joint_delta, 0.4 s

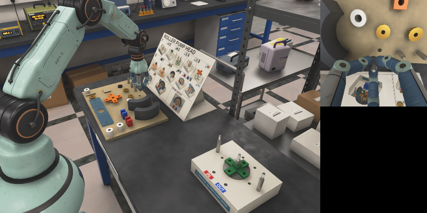R joints -16 44 80 -2 51 -27, 561 166 76, 0 0 -100, 71 71 0, 6, tips 0 -11 146, 9 6 146, -10 5 146. Torso joints 302. Base. Camera -112 -650 691, 58 58 -58, 70 -72 -3

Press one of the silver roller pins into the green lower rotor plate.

R583415594511488395501t500517490i478487484m522488484 B500500500
